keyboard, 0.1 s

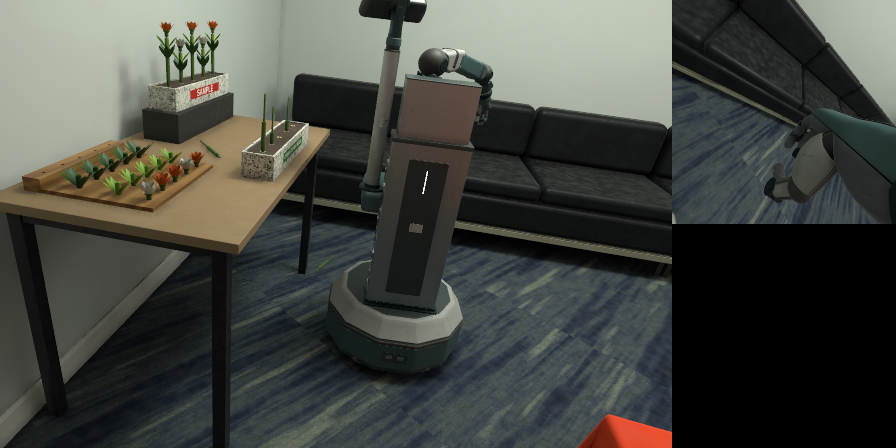R 662 403 1977, 1 99 -16, 59 13 80, 17, tips 17 24 106, 17 70 108, 6 44 74. Base. Camera 1281, 5 43 90, 99 -11 0

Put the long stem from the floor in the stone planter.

> f9
